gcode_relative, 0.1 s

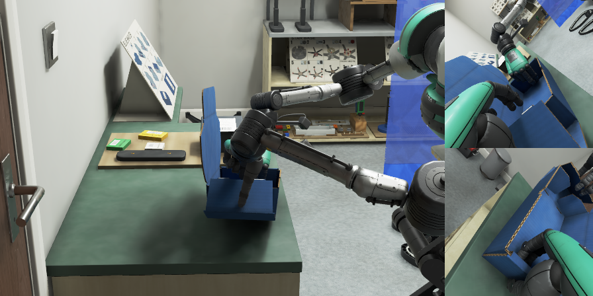R 503 -95 19, 21 0 -98, 9 100 2, 7, tips 14 30 125, 23 52 122, 6 53 123, -10 43 55, -22 42 51. L 533 132 132, 15 -25 -96, 11 97 -23, 76, tips 13 5 124, 24 -86 125, 6 -87 125, -10 -40 66, -22 -39 60. Base. Camera 592 1395 682, -1 -94 -35, -100 1 -1

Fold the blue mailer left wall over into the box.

T1 G91 G1 X0.0 Y0.0 Z0.0 A0.0 B0.0 C0.0 S0.0
T2 G91 G1 X-1.0 Y-9.3 Z-1.4 A0.6 B0.0 C0.1 S55.9
T2 M100 (thumb) 0.5 -2.5 -0.3
